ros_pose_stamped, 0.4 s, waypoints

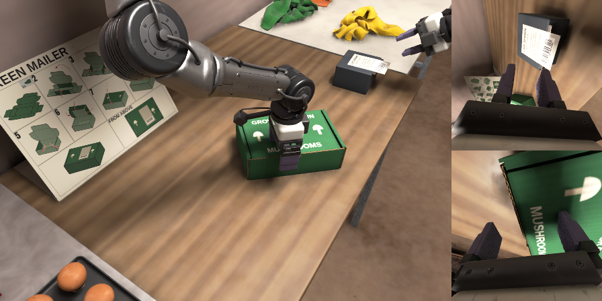R 214 13 883, 0 0 -100, -98 22 0, 90. L 27 491 966, -66 -44 -61, 54 29 -79, 36. Base. Camera 757 -327 1476, -68 25 -69, 36 93 -1
right_pose: {position: {x: 0.2143, y: 0.0130, z: 0.8828}, orientation: {x: 0.626, y: -0.780, z: -0.002, w: 0.001}}
right_gripper: {position: 0.0895}
left_pose: {position: {x: 0.0272, y: 0.4915, z: 0.9663}, orientation: {x: -0.445, y: -0.778, z: 0.397, w: 0.198}}
left_gripper: {position: 0.0357}
base: {forward: 0.0000, left: 0.0000, turn_left: 0.000}

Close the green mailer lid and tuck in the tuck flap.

right_pose: {position: {x: 0.2141, y: 0.0129, z: 0.8820}, orientation: {x: 0.626, y: -0.780, z: -0.001, w: -0.001}}
right_gripper: {position: 0.0896}
left_pose: {position: {x: 0.0288, y: 0.5058, z: 0.9214}, orientation: {x: -0.391, y: -0.796, z: 0.415, w: 0.203}}
